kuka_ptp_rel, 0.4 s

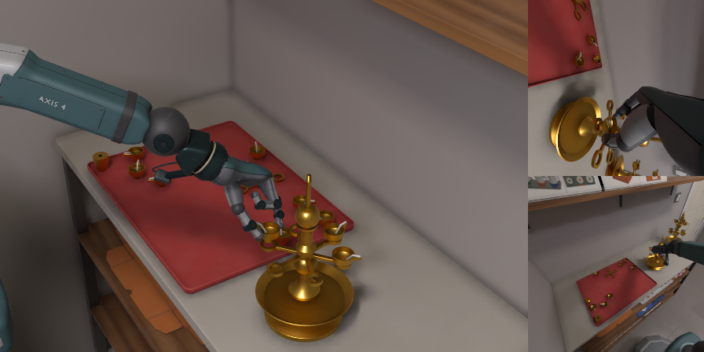R joints 31 4 111 15 -51, 531 -297 169, 8 -59 -80, 99 14 -1, 17, tips 15 25 124, 15 69 125, 7 45 63. Torso joints 491. Base. Camera -29 -1129 930, 46 70 -55, 83 -55 0

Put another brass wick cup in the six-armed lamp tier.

PTP_REL {A1 0.10, A2 0.52, A3 -0.29, A4 0.39, A5 0.82}
GRIP(2.0)
